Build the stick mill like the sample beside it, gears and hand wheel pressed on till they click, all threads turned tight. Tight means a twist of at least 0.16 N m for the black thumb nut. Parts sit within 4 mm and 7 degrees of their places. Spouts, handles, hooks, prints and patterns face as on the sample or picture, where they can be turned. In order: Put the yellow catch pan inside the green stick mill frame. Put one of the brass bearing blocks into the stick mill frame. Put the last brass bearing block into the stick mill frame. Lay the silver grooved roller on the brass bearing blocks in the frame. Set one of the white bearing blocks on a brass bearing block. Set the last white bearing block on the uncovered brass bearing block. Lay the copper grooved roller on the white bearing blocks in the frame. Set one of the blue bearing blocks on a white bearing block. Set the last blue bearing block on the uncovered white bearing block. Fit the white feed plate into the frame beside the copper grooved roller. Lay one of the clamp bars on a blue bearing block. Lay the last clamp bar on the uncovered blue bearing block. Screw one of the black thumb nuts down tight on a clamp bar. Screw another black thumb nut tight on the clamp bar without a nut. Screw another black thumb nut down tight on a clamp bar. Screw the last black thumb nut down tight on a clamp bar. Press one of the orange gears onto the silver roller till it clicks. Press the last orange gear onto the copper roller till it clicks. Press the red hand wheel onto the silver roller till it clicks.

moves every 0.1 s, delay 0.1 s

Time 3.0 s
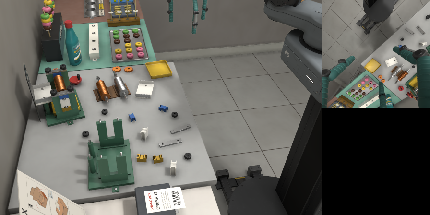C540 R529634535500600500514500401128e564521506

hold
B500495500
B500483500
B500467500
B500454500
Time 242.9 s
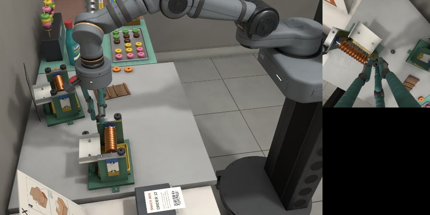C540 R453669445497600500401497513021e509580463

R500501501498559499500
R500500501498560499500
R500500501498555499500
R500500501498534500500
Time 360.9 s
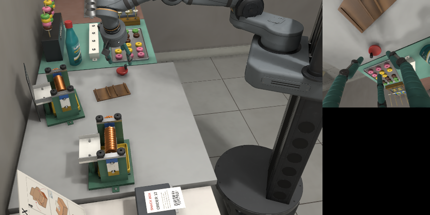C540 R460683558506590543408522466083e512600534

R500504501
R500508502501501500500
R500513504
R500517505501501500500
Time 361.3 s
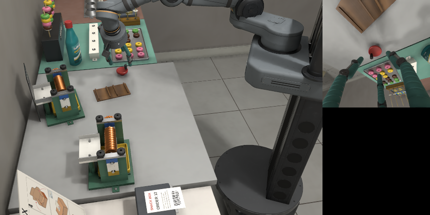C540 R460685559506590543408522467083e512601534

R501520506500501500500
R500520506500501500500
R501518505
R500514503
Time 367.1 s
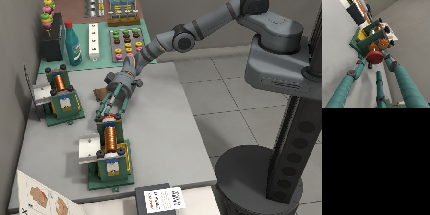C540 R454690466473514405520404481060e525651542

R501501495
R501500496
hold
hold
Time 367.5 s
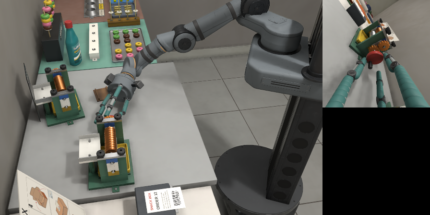C540 R454691464474514405520404480060e525651540

hold
R500500497
R501500494
R501500490
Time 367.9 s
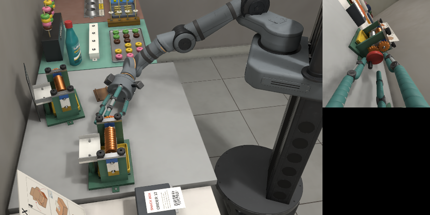C540 R454690463474514405520404480060e525651540

R500500489
R501500489
R501500488
R502500488
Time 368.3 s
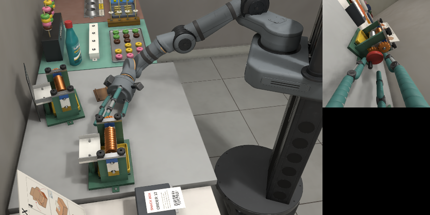C540 R454691461473514405520404480060e525651539

hold
R502500488
hold
R502500488
R502500491
R502500495
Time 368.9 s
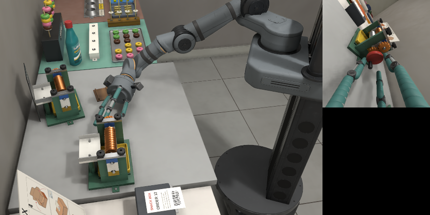C540 R454691461473514405520404480060e525651539

R502500499
R502500503
R502500504
R501500504
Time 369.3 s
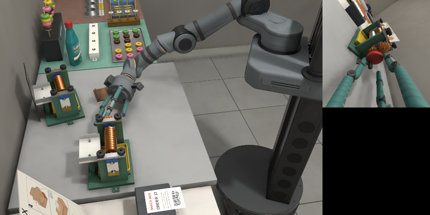C540 R454691461473514405520404480060e525651539

R500499503
hold
hold
hold
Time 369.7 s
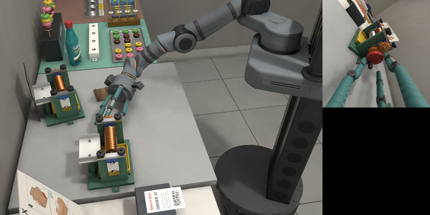C540 R455691462473514405519404480060e525651540

R501500499
R501500497
R501500496
R501500497500499500512
hold
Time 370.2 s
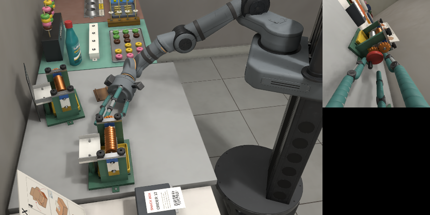C540 R455691462473514405520404480060e525651539

hold
hold
hold
hold
R500499503
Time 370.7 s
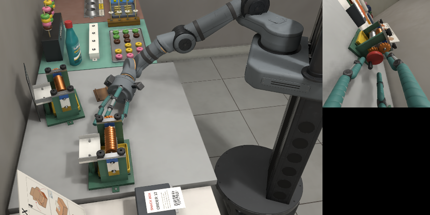C540 R455691461474514404520404480072e525651539

R502499508
R504498515
R506496521
R507492525
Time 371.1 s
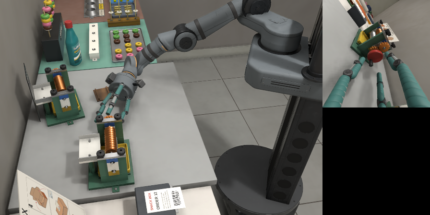C540 R456690466474514405520404480072e526650541

R508489527
R509484525
R511482522
R515480519
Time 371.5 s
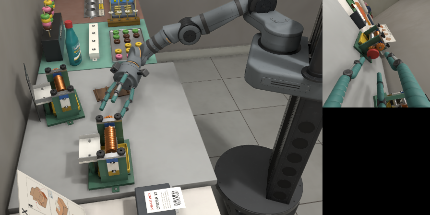C540 R460684477473514405520404480072e531647549

R518480517
R518481514
R515484511
R511489507
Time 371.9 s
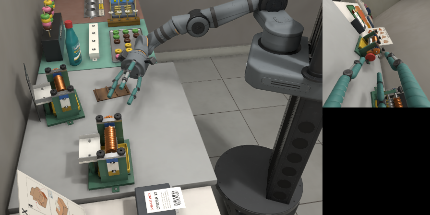C540 R467676484473514405520404480072e540641554

R507494504
R503497502
hold
hold
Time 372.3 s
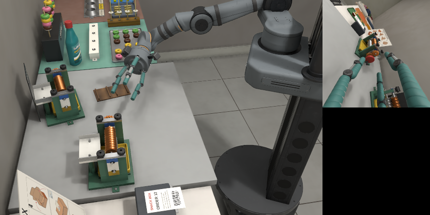C540 R470673486474514405520404480072e543639556

hold
hold
hold
hold
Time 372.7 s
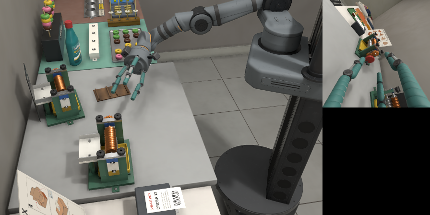C540 R470674486474514404520404480072e543639556

hold
hold
hold
hold
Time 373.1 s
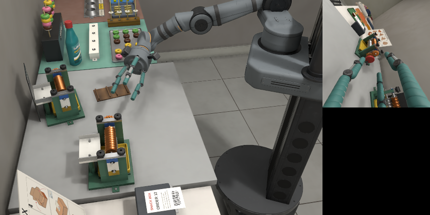C540 R470674486474514404520404480072e543639556

done
